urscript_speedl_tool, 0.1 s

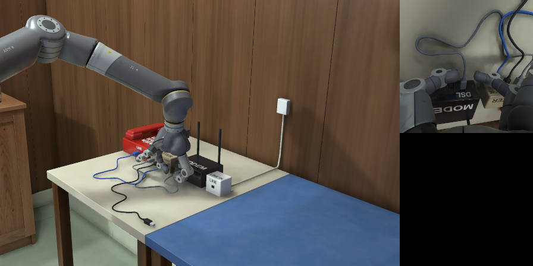R -77 605 1383, -6 98 20, -73 -18 66, 27, tips 0 -25 158, 30 125 156, 0 24 160, -30 125 156. Base. Camera 1409, 1 31 95, 100 -3 0

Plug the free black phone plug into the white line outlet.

speedl(in_tool([0.000, 0.000, 0.000, 0.00, 0.00, 0.00]), a=5)
rq_move(213)
set_thumb([0.000, 0.000, 0.000])
set_index([0.000, 0.000, 0.000])
set_middle([0.000, 0.000, 0.000])
set_ring([0.000, 0.000, 0.000])
set_base([0.000, 0.000, 0.00])
